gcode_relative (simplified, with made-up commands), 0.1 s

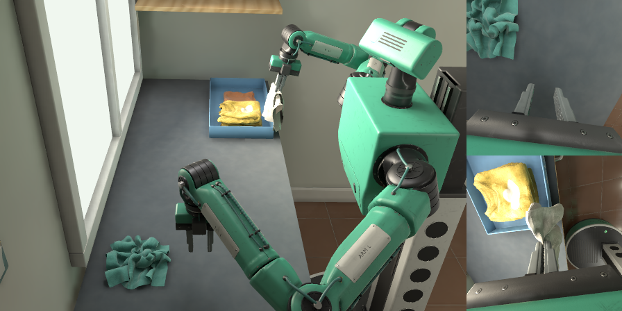R 290 -530 993, 18 2 -98, -98 1 -18, 3. L 567 255 940, -1 1 -100, -100 0 1, 35. Base. Camera 542 1113 1782, -5 -83 -55, -100 3 3

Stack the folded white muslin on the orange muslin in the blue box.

T1 G91 G1 X-3.6 Y-7.0 Z-0.3 A-0.1 B-0.5 C0.0 S4.1
